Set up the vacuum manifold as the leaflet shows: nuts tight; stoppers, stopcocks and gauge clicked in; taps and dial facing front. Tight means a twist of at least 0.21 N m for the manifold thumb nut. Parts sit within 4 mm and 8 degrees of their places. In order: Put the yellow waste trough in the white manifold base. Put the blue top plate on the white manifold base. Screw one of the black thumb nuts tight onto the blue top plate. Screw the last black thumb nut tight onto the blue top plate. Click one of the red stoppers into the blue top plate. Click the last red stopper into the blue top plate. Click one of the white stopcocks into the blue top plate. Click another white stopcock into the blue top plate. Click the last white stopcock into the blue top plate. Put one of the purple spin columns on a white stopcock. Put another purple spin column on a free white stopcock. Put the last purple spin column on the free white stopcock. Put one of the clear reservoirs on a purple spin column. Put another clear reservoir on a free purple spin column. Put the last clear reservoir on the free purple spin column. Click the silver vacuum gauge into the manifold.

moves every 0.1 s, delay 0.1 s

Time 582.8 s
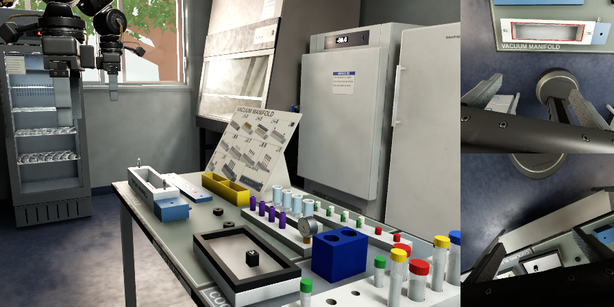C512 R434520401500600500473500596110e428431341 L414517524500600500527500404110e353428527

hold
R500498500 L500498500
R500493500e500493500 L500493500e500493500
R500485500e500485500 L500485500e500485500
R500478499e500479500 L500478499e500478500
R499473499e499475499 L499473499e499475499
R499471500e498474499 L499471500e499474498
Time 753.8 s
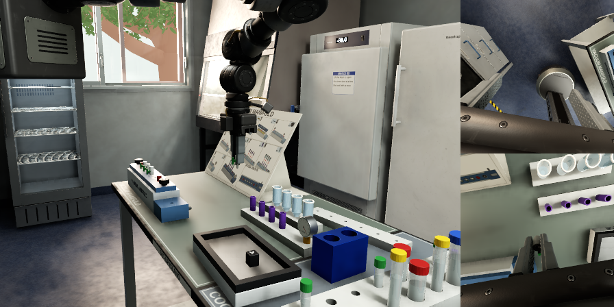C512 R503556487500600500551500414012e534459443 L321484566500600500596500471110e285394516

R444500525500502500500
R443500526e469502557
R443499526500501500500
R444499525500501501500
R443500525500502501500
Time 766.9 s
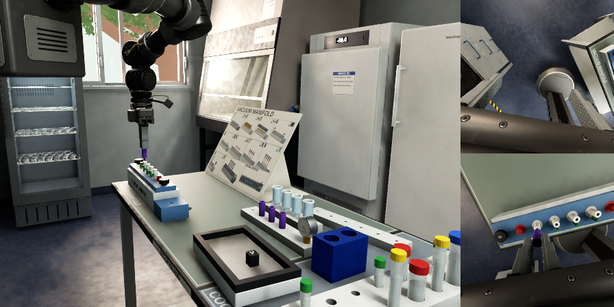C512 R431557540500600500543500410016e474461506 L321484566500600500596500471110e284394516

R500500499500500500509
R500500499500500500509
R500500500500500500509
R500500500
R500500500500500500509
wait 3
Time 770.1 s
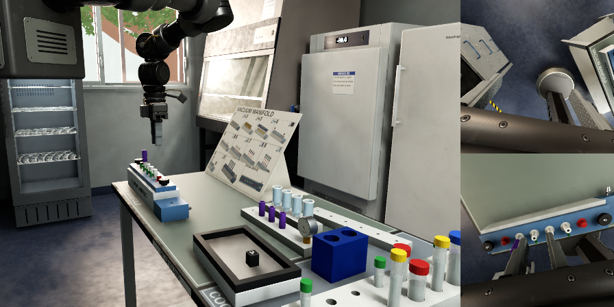C512 R446553529500600501544501410030e488457499 L320483566500600500596500471110e284394516

R545505465
R546505465500499500500e544498467
R546505465
R547504465500499500500
R547505464500499500504
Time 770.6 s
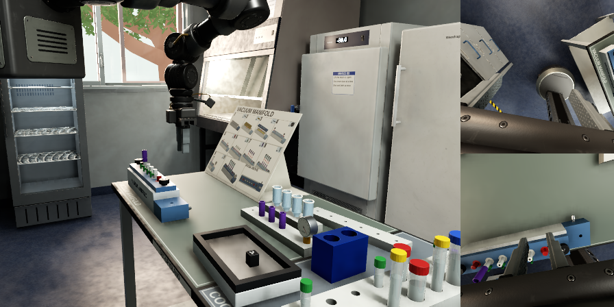C512 R468555512500600500545500411030e510457483 L320484566500600500596500471110e284394516

R546505465
R546505465499499500500
R546504465499499500497e529497452
R546504465
R546504466500499500500
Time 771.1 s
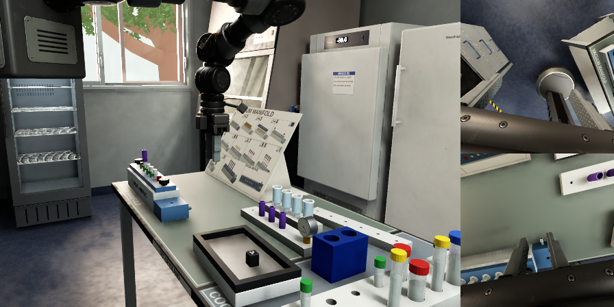C512 R491557494500600500547500412031e527457460 L321484566500600500596500471110e284394516

R546505465
R547506465500499499500
R544510467500499499500
R540516470500499500504
R532525476500499500500
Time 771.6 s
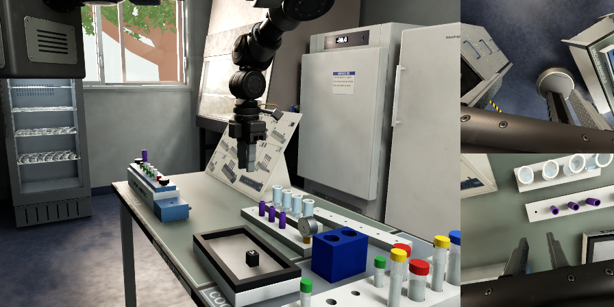C512 R513561478500600500548500413031e537458435 L321483566500600500596500471110e284394516

R522533483
R513533491500500499497
R506527496
R501517499
hold
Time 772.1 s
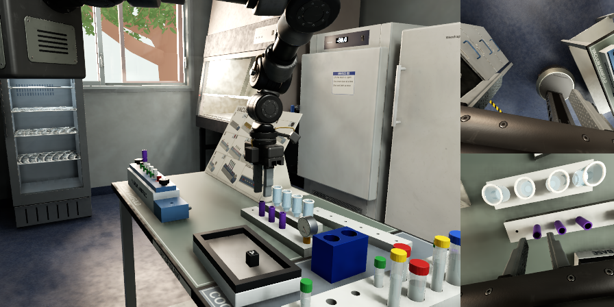C512 R522575471500600500549500413032e537464428 L321484566500600500596500471110e284394516

hold
R500500500
hold
hold
hold
hold
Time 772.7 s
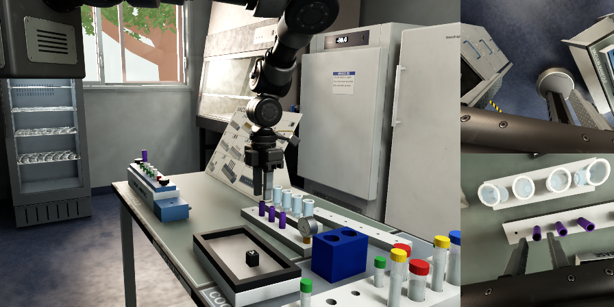C512 R521576471500600500549500413032e537465429 L321484566500600500596500471110e284394516

hold
R500505500
R500510500
R500513500
R500511501
R500506500
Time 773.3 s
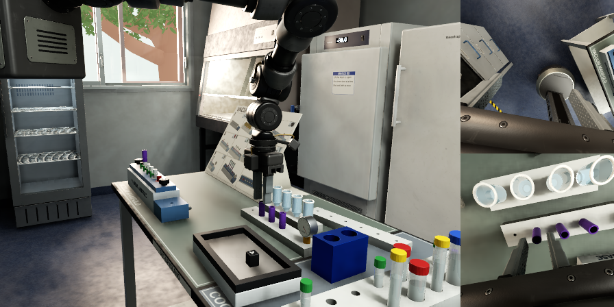C512 R521579471500600500549500413032e537467430 L321484566500600500596500471110e284394516

hold
hold
R500500500500500500477
hold
hold
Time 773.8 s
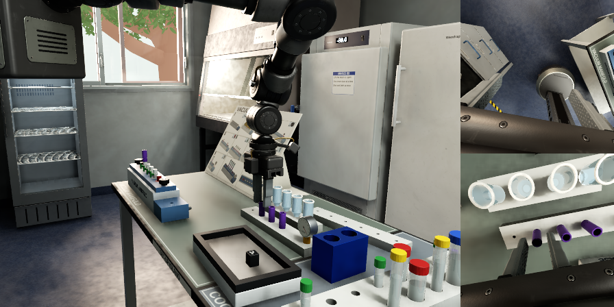C512 R521581471500600500549500413032e537468431 L320484566500600500596500471110e284394516

hold
hold
hold
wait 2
R499489500
R499476500
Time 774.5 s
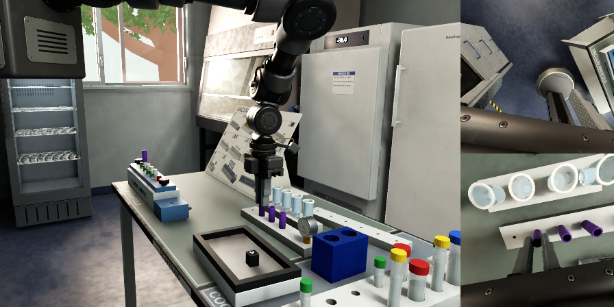C512 R521581472500600500549500413015e537468431 L321484566500600500596500471110e284394516

R498460501
R495451502
R488448508
R479451514
R469462521
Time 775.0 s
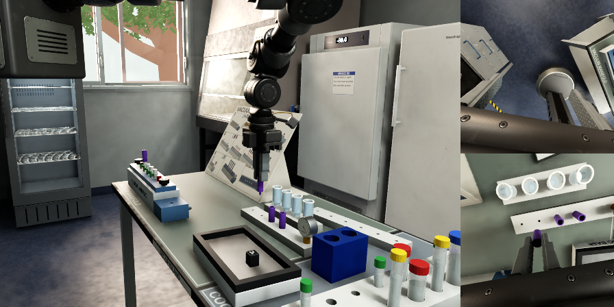C512 R519562473500600501549500413015e538460425 L321483566500600500596500471110e284394516

R461473527
R455485531e490491550
R452493532e486492556
R451497532
R451499532
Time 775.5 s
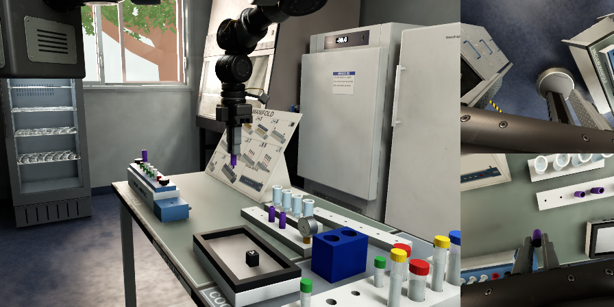C512 R501550486500600500549500413015e535455443 L321484566500600500596500471110e284394516

R452499532
R452499532
R452499533
R452499533e465499549
R452499532e463498546
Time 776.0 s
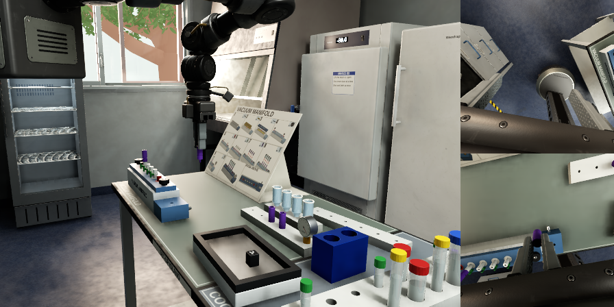C512 R477550501500600500549499413015e522456470 L321484566500600500596500471110e285394516

R453499531e462500542
R453499532e459502539
R452499532e457502537
R452499532e455501534
R453500531e455501531
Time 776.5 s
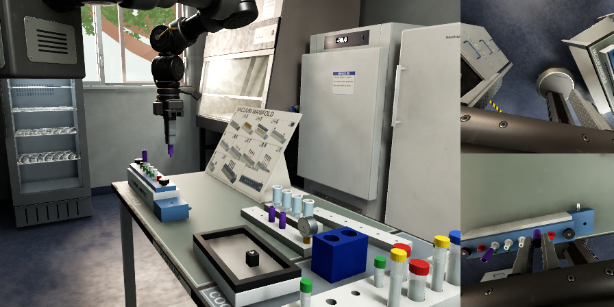C512 R454549517500600499549499413015e502456491 L321484566500600500596500471110e284394516

R458505528
R465510523
R478515514
R491516507
R499511501
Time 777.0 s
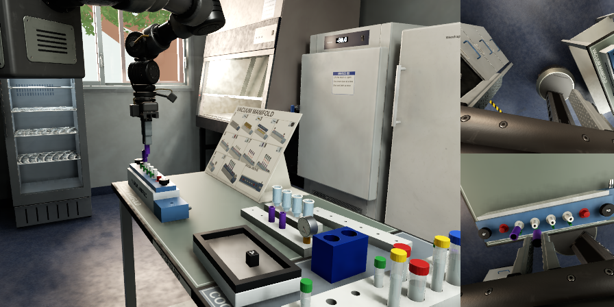C512 R435553530500600499549499413015e482459502 L320484566500600500596500471110e284394516

R501504500
hold
hold
hold
R502503500500500500509
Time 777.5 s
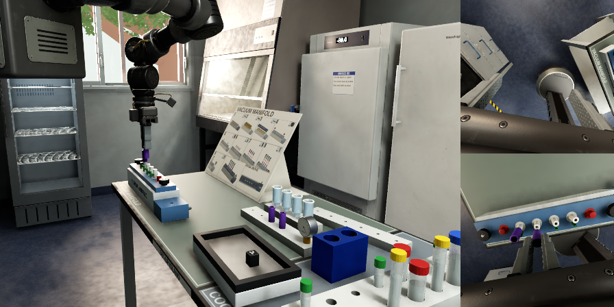C512 R435555530500600500549500413015e482461503 L321484566500600500596500471110e284394516

R504506501
R504506501
R502503500500501500509
R500500500500501500509
R499499500500500500509
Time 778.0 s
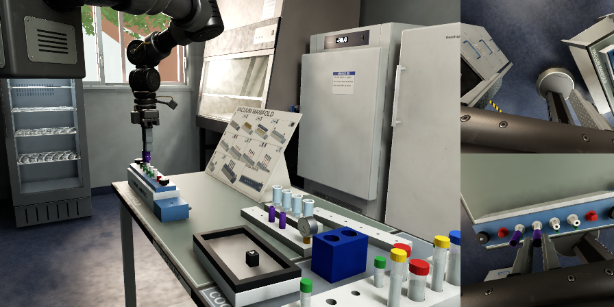C512 R436557531500600500549500413016e482462502 L321484566500600500596500471110e284394516

R500499500501500500509
R500500500501500500509
R501500500500500500509
hold
R500500499500500500509
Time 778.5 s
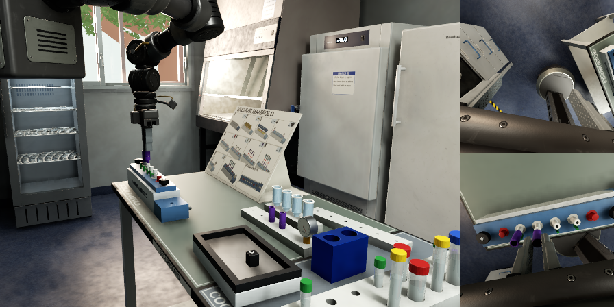C512 R436557531500600500548500413016e482462502 L320484566500600500596500471110e284394516

hold
hold
R500500500
R500501500
R500503500
R500505500
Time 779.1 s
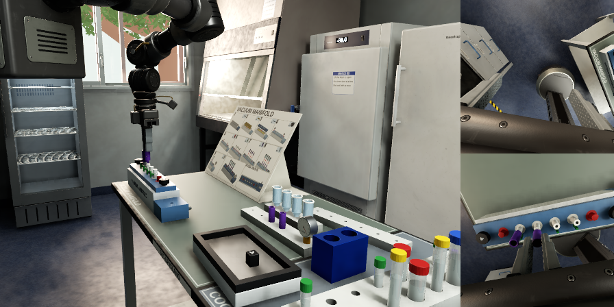C512 R435557531500600500548500413016e482462502 L320484566500600500596500471110e284394516

R500506500
R500506500
R500505500
R500503500
hold
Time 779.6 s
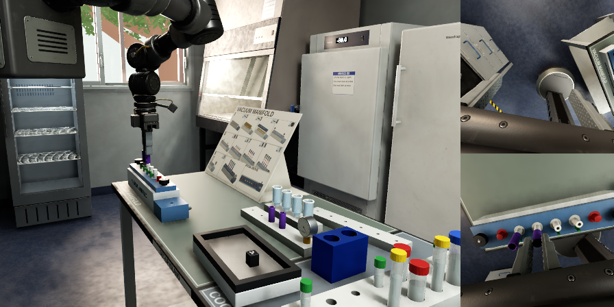C512 R435560531500600500548500413016e482464502 L320484566500600500596500471110e284394516

hold
R500500499500500500515
R500500499500500500513
hold
hold
R500498500
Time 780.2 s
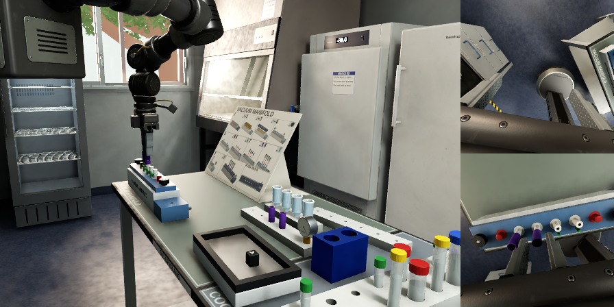C512 R435560531500600500548500413029e482465502 L320484566500600500596500471110e284394516

R501489500
R504479497
R517478487
R531483476500499500504
R542493469e543492476
